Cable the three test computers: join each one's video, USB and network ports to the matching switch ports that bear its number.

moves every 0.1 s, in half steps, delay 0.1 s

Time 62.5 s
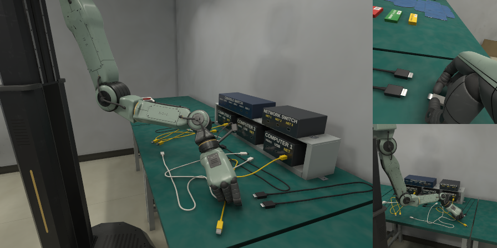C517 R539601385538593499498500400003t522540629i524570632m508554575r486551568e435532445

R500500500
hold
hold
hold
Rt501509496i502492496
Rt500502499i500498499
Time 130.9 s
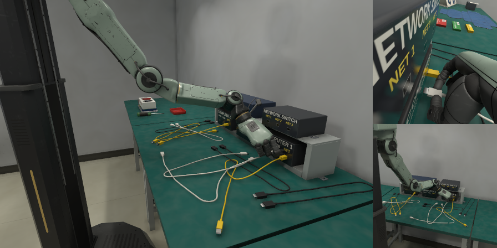C517 R583592441542590509520501402000t521546628i527574630m508554576r487552567e467518459

hold
Rt505517490i500483491
hold
hold
hold
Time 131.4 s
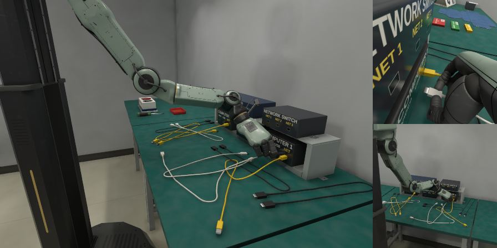C517 R582592440542590509520501402000t521545628i524574630m508554576r487552567e465520458

R504498501499498504500
R509498505499494508500
R509498505501494509500
R506498502
R506498502499500502500
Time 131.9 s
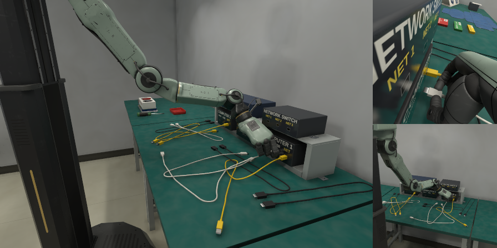C517 R583592441538592510522501403000t521545628i524574630m508554576r487552567e468518458

R508498503
R509498503
R509500503
R507500505502502494500
R505496504502506488500
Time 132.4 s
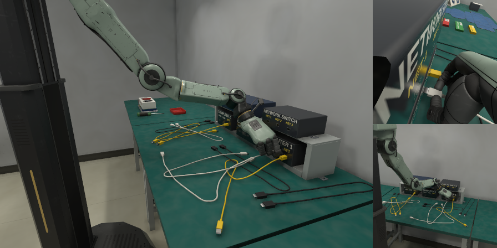C517 R585592441537593510522501403000t521545628i524574630m508554576r487552567e471516459

R505496504502504490500
hold
hold
R508496503t505520488i504481489
R509496503t506523485i505478486
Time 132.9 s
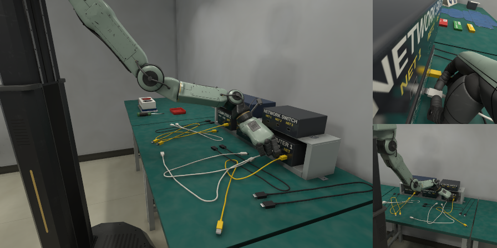C517 R585592442542590510520501402000t520545628i524574630m508554576r487552567e469517459

R513494505t506524485i505477486
R517494506t507524485
R519494507
R523494508
R526494510
